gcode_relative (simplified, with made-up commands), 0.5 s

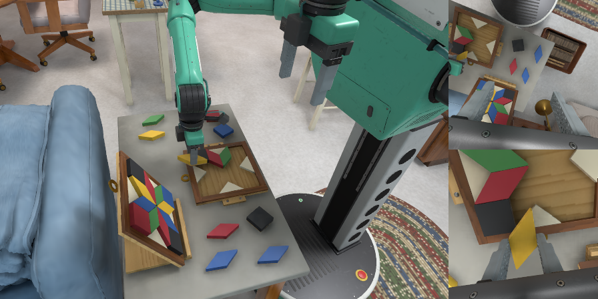R 486 -205 69, 2 -1 -100, 18 98 0, 37. L 391 79 463, 0 -1 -100, 0 100 -1, 79. Camera 712 411 724, -35 -63 -69, -90 44 5

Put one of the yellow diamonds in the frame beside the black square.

T1 G91 G1 X-38.7 Y14.7 Z-11.8 A0.1 B0.3 C-0.4 S32.3
T2 G91 G1 X0.4 Y0.0 Z-0.1
